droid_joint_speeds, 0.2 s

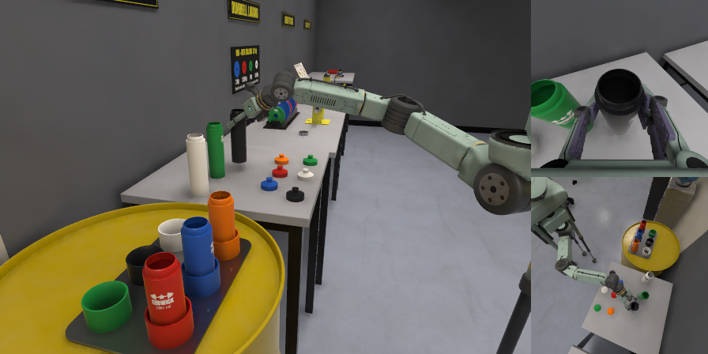R joints 44 102 -83 67 67 -56 -141, 1036 -131 172, 80 -11 -59, -13 -99 0, 54. Torso joints 617. Base. Camera 342 812 452, 48 -79 -39, -85 -52 0

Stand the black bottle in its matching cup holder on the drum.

[0.30, 0.14, 0.23, 0.69, 0.13, -0.22, 0.08, 0.67, 0.000, 0.000, 0.000, 0.00]
